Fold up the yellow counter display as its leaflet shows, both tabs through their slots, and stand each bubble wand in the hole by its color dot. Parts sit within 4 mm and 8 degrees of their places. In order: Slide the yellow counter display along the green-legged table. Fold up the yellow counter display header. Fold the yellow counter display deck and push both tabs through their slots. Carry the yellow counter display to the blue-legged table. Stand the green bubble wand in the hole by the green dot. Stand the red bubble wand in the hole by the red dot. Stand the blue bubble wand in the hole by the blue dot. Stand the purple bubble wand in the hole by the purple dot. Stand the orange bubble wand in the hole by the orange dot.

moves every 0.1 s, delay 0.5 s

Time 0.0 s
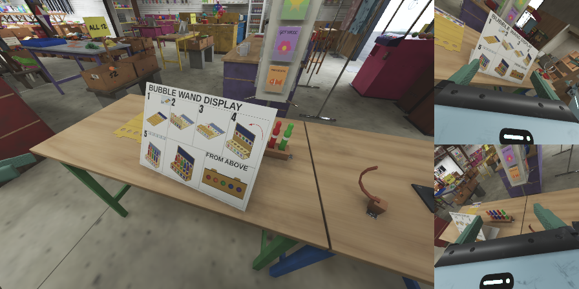C543 R600512283488531594597522505110e643561215 L414552294570513571569460440110e387612220 E503543

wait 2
B500502500
B500504500
B500506499
B501508499
B501510499
B501512499
B501514498
B501516498
B501517498
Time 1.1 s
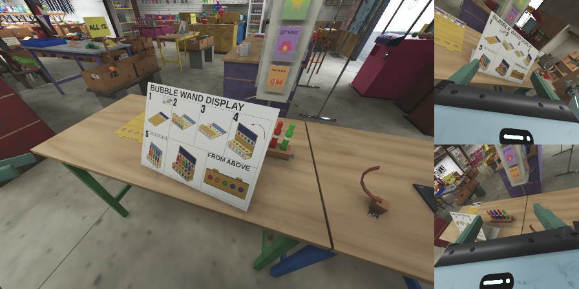C543 R600512283488531594597522505110e644561215 L413552294570513571569460440110e387612219 E503543

B501519498
B501521498
B501522498
B501524498
B501525497
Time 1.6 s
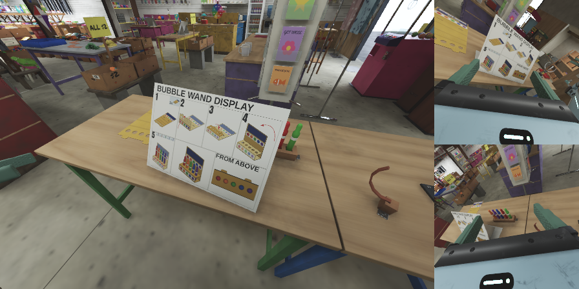C543 R600512283488531594597522505110e644561215 L413552294570513571569460440110e388612219 E503543

B502527497
B502528497
B502530497
B502531497
B502532496
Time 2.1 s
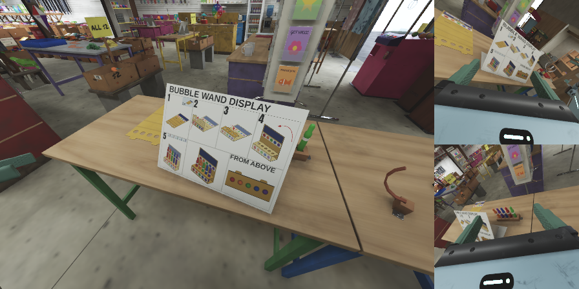C543 R600512283488531594597522505110e645561215 L413552294570513571569460440110e388612219 E503543

B502533496
B502535496
B502536497
B502536496
B502537496
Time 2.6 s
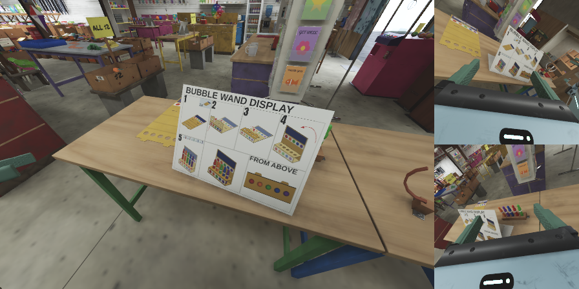C543 R600512283488531594597522505110e645561215 L413552294570513571569460440110e389612219 E503543

B502537496
B502538496
B502539496
B502539496
B503540496
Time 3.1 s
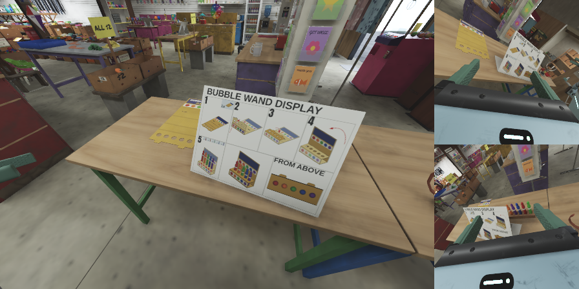C543 R600512283488531594597522505110e646561215 L414552294570513571569460440110e389612219 E503543

B503540496
B502540495
B502540495
B502540496
B503540496
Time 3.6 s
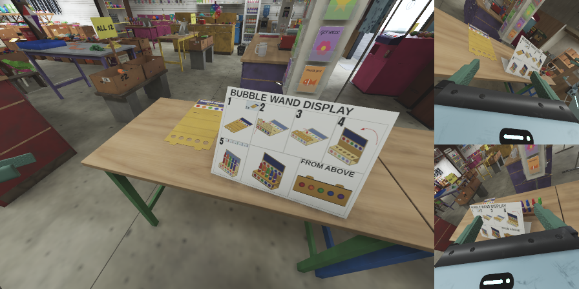C543 R600512283488531594597522505110e646561215 L413552294570513571569460440110e389612219 E503543

B503539496
B502539496
B502539496
B502539496
B502537496
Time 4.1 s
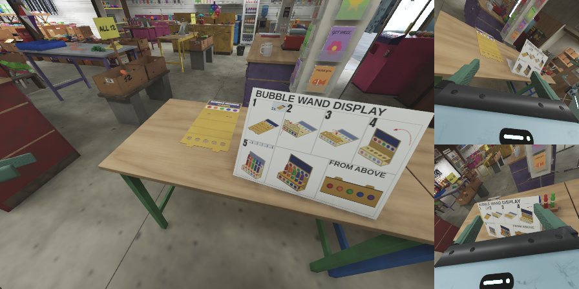C543 R600512283488531594597522505110e643561215 L413552294570513571569460440110e387612220 E503543

B502536496
B502536496
B502535496
B502534496
B502533497
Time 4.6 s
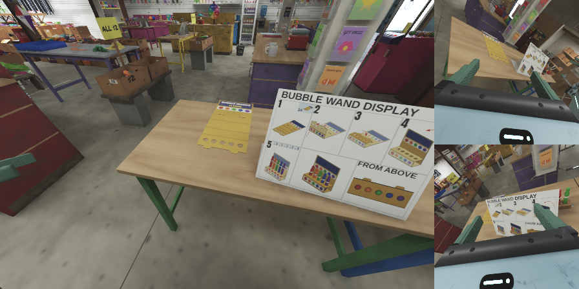C543 R600512283488531594597522505110e646561215 L414552294570513571569460440110e389612219 E503543

B502532497
B502530497
B502529497
B502528497
B502527497
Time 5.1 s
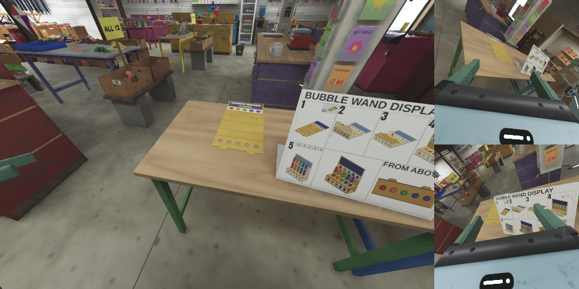C543 R600512283488531594597522505110e645561215 L414552294570513571569460440110e389612219 E503543

B501525497
B501524497
B501522498
B501520498
B501518498
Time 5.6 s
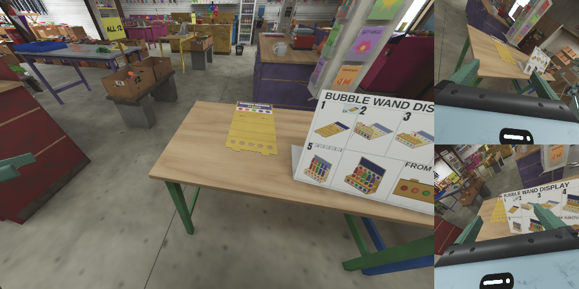C543 R600512283488531594597522505110e645561215 L413552294570513571569460440110e388612219 E503543

B501516498
B501515498
B501513499
B501511499
B501509499
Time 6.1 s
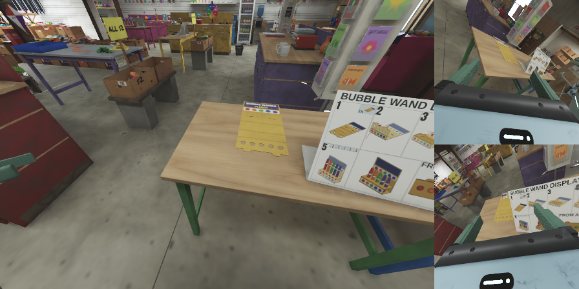C543 R600512283488531594597522505110e645561215 L414552294570513571569460440110e388612219 E503543

B500507499
B500505500
B500504500
hold
hold
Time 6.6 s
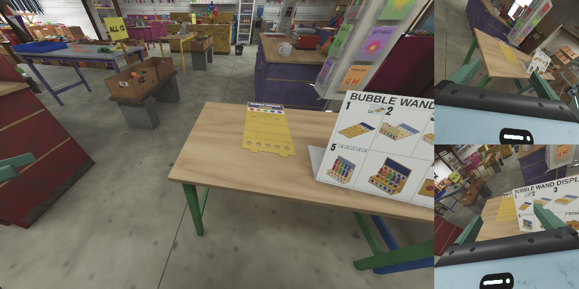C543 R600512283488531594597522505110e644561215 L414552294570513570569460440110e388612219 E503543

hold
R496502506501499503491
R489504514502497506469
R481506524503494509500
R475508531504492513476
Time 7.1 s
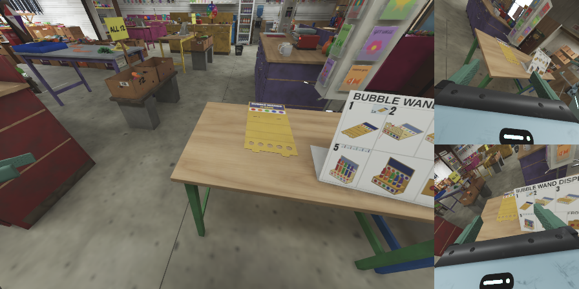C543 R600512283488531594597522505110e644561215 L414552294570513571569460440110e387612220 E503543

R472510535505492515500
R470510536505491515500
R469510536505490515500
R471510535505491515500
R475509530505492513500
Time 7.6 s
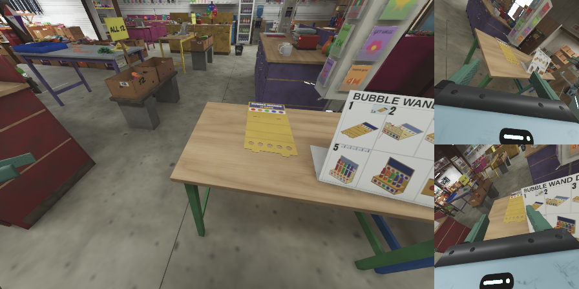C543 R594514291479526594594532512073e643563216 L414552294570513571569460440110e387612220 E503543

R479508525504493510500e502489504
R481507522503493509500e504478501
R483508522502493508500e501489510
R483508522502494508500e495514524
R481508523503494508500e489528532
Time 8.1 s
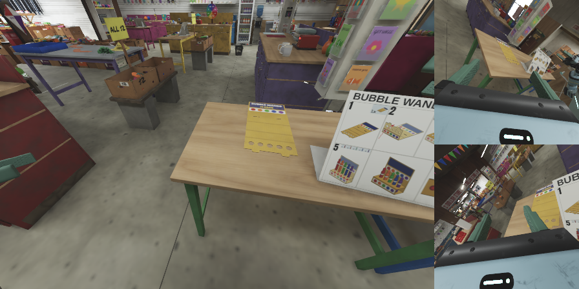C543 R579520311459510591578554530070e643564218 L414552294570513571569460440110e387612220 E503543

R479510525503492508500
R475513530503491509500
R471518535502490509500
R469522537501489508500
R471524537500489505500
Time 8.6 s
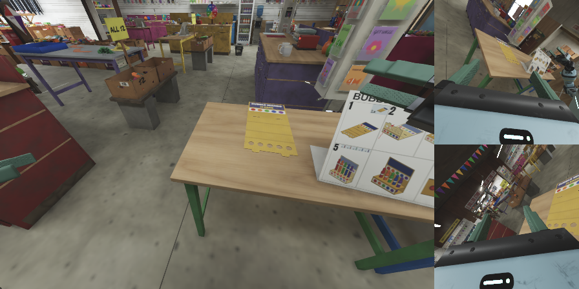C543 R569524324447498585564564542070e643561224 L414552294570513571569460440110e387612220 E503543

R474528536499491502500
R477532534496493498500
R481536531493494493500
R486536526491497488500
R492533520489500486500
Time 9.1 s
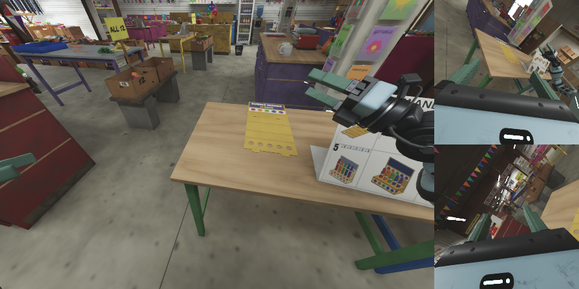C543 R553534342433486573545571554070e631577244 L414552294570513571569460440110e387612219 E503543

R498529515489502486500
R501527512489503486500
R503525510489503485500
R504523508489504485500
R505521506489504486500
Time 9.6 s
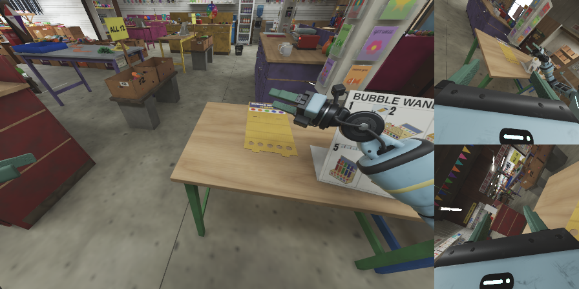C543 R543553359425502566547572551070e619581259 L414552294570513571569460440110e387612219 E503543

R506520505489505486500
R506520505489505486500
R507519504489505486500
R508518504489506486500
R508517503489506486500
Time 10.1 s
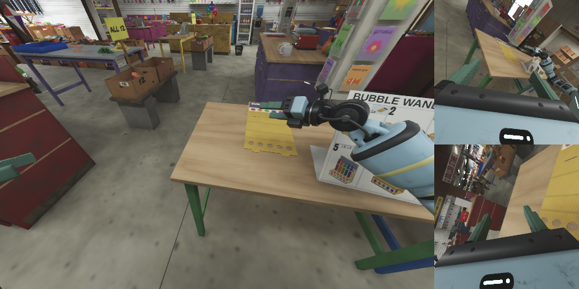C543 R543567365434535566568565533070e618573266 L414552294570513571569460440110e387612220 E503543

R508517503490506486500
R509516503490506486500
R509516502489506487500
R509515502489506487500
R510514502490506486500
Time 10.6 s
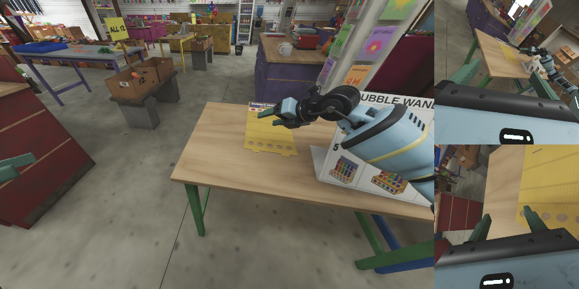C543 R547577367452561562584552515070e615566272 L414552294570513571569460440110e387612220 E503543

R510514502490507486500
R510514501490507487500
R510513501490507487500
R509511501491506488500
R505510500494504492500
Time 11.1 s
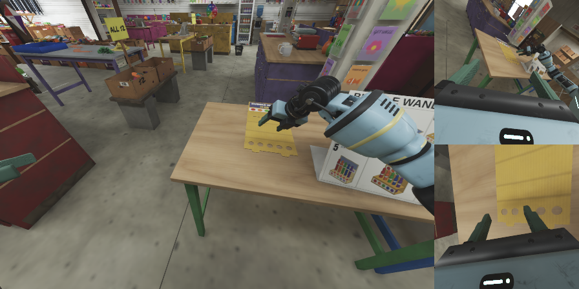C543 R552586368479584550596527494070e607560279 L414552294570513571569460440110e387612220 E503543

R502509500
R501508500
R501506500
R500503500500500500500
R500502500
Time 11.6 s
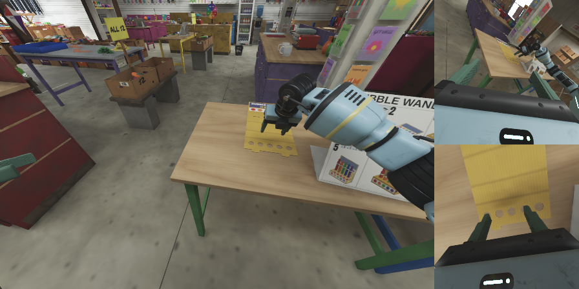C543 R558593369505594535598502480070e597556286 L414552294570513571569460440110e387612220 E503543

hold
hold
R502516500500501500500
R504530500
R504530500500501500500
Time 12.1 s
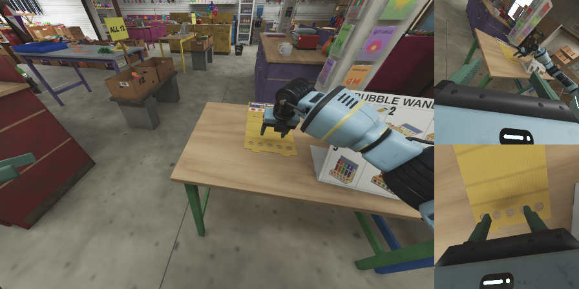C543 R558597369507594534598500479070e595557287 L413552294570513571569460440110e387612220 E503543

R501519500
R500514499
R500511500
R500508500
R500506500
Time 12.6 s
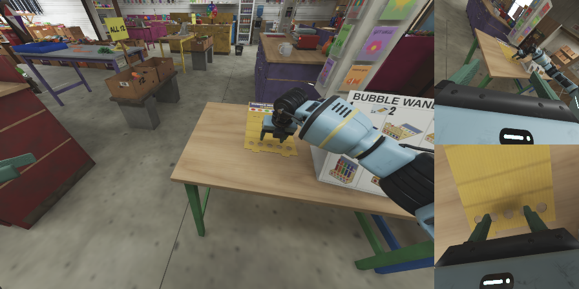C543 R559605369507594533598500478070e596560286 L413552294570513571569460440110e387612220 E503543

hold
R500506500499500500477
hold
hold
hold
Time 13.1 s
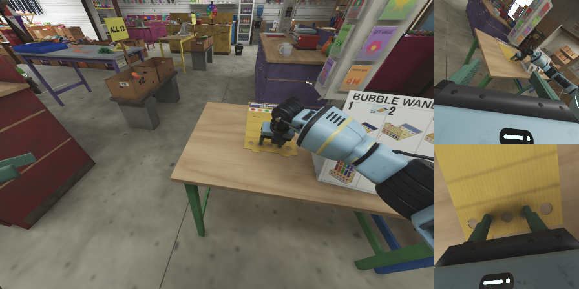C543 R559611369508594534597500478070e596563285 L413552294570513571569460440110e387612220 E503543

hold
hold
R501502500499500500490
R501499499
R498500495
R493501489
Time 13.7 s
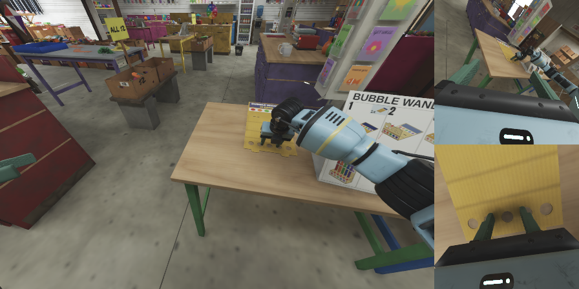C543 R559611369508594534597500478054e595563286 L414552294570513571569460440110e387612220 E503543

R486500480500499500500e509500496
R481498473500498500500
R478498470500498500500
R478499470
R478499470499498500500
R478500470
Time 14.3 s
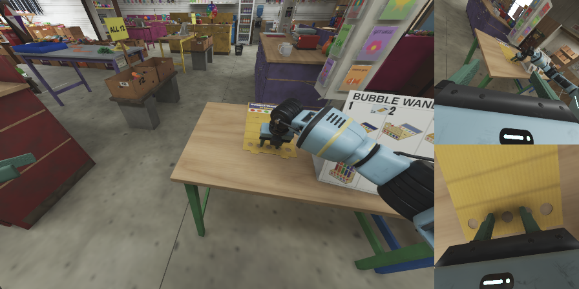C543 R557610365508594534597500478054e596564285 L413552294570513571569460440110e387612220 E503543

R478500469500498500500
R478500469500498500500
R478500470
R477500470499498500500
R477500469
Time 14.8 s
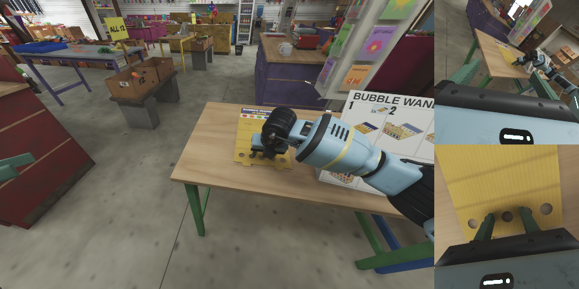C543 R545609349507594534598500481054e600565282 L413551294570513571569460440110e387612220 E503543

R478500469500498500500
R478501470500498500500
R478500470
R478500470500498500500e486502505
R478500470e487495507
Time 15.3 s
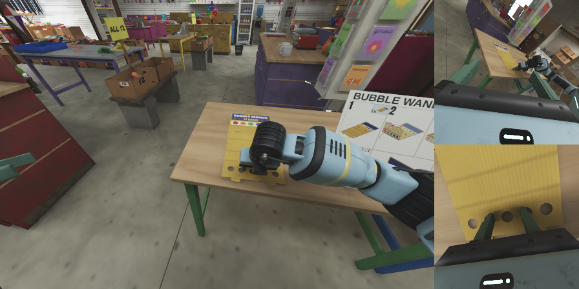C543 R532609332505594534599500484054e599568282 L413551294570513571569460440110e387612220 E503543

R480500473499498500500e488491508
R483500477e488489508
R488500484e491489507
R493500491500499500516e495491505
R497500496e498495502
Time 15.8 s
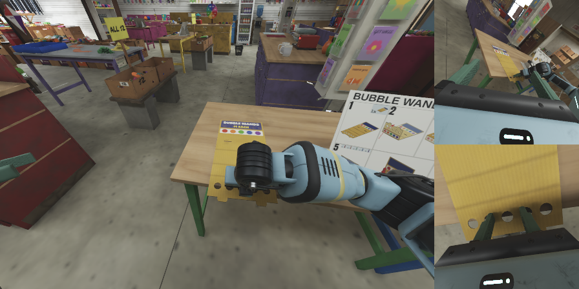C543 R520610315505594535599500487054e593571284 L414552294570513571569460440110e387612220 E503543

hold
hold
hold
hold
R500495500 L507499506498500502500
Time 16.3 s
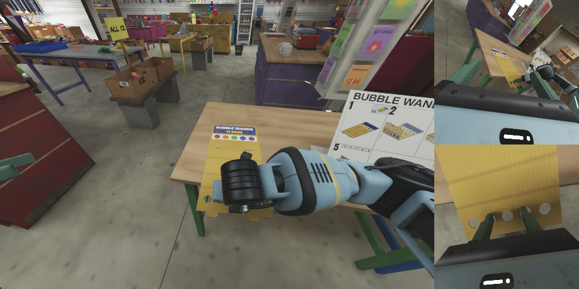C543 R513610306504594534599500489065e587565288 L413551294570513571569460440110e387612220 E503543

R501489500500500500521 L515499514496501505500
R505484506502498501500 L526500523494501509500
R510484514503496503537 L535501530492501512500
R518491526505493505500 L541504531492502512500
R525499536508491506500 L542508530493502511500e474460534
R526499540509490507500 L540511528495502510500e487469538
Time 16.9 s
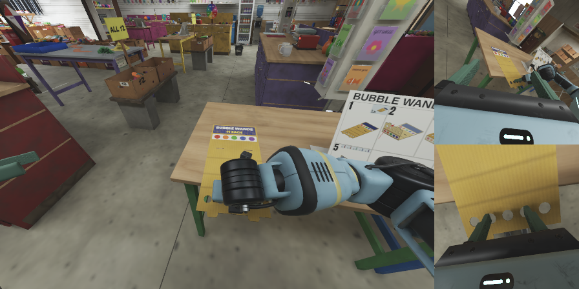C543 R513608306504594534599500489070e587564288 L416551296569516570570460440110e386611220 E503543

R523496541508491506500 L538513526496502510500e497477540
R520492543506492505500 L538515525497502509500e506483543
R518488545505493505500 L539517525497502509500e516491546
R516485546504495505500 L541520526497503508500
R513483548 L542522526499503508500
